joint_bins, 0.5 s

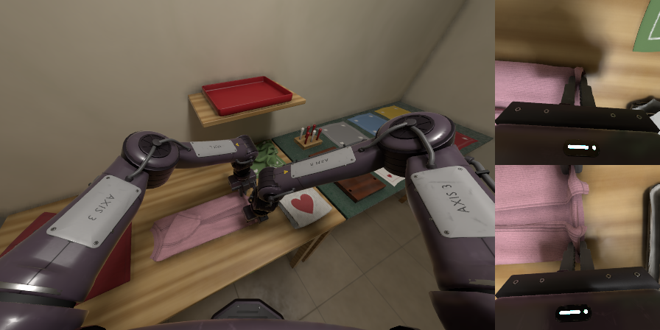R joints 98 15 -128 102 -46 -12 -31, 462 -28 18, 24 11 -96, 42 -91 0, 8. L joints 90 -3 -125 52 -61 20 -4, 577 22 16, 0 0 -100, 42 -91 0, 8. Torso joints 730. Base. Head 0 45. Camera 136 0 643, 70 0 -71, 0 -100 0

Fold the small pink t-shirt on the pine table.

138 131 135 137 118 132 135 18 140 137 135 146 121 126 131 14 128 128 128 128 128 128
